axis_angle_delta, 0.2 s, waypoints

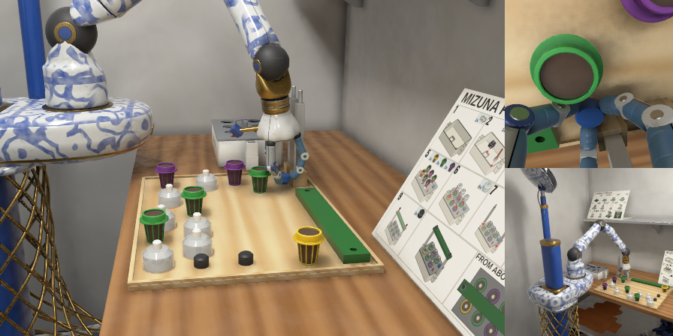R 515 -183 43, 13 10 -99, 60 78 16, 24, tips 0 -19 146, 17 10 146, -19 11 146. Base. Camera 278 -1319 394, 14 95 -28, 99 -15 0

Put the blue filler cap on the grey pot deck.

position: 0.0 -0.1 2.0; rotation: 0.74 0.64 0.20 0.1; gripper: 1.0; thumb: 0.0 1.1 -0.5; index: -1.3 -0.8 -0.7; middle: 1.3 -0.7 -0.6
